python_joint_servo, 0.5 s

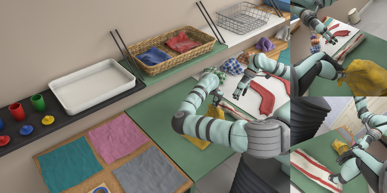R joints 32 48 -20 110 116 -101 -17, 421 -191 134, 0 0 -100, 1 100 0, 40, tips 12 13 104, 18 66 105, 3 66 105. L joints 69 29 -61 92 96 -78 9, 457 -38 130, -2 13 -99, -11 98 13, 0, tips 12 -30 106, 19 -40 105, 3 -39 106. Torso joints 237. Base. Camera -146 796 1028, 64 -42 -65, -58 -81 -4
right.servo_j([0.553, 0.844, -0.344, 1.915, 2.018, -1.757, -0.290])
right.gripper.move(0.040)
right.move_thumb(0.012, 0.013, 0.104)
right.move_index(0.018, 0.066, 0.105)
right.move_middle(0.003, 0.066, 0.105)
left.servo_j([1.209, 0.508, -1.067, 1.613, 1.671, -1.364, 0.159])
left.gripper.move(0.000)
left.move_thumb(0.012, -0.030, 0.106)
left.move_index(0.019, -0.040, 0.105)
left.move_middle(0.003, -0.039, 0.106)
torso.move(0.237)
base.move(0.000, 0.000, 0.000)

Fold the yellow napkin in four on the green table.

right.servo_j([0.553, 0.851, -0.339, 1.905, 2.028, -1.760, -0.302])
right.move_thumb(0.013, 0.014, 0.104)
right.move_index(0.018, 0.065, 0.105)
right.move_middle(0.003, 0.065, 0.105)
left.servo_j([1.203, 0.430, -1.087, 1.530, 1.621, -1.331, 0.135])
left.move_thumb(0.014, -0.050, 0.098)
left.move_index(0.016, -0.028, 0.099)
left.move_middle(0.004, -0.033, 0.103)
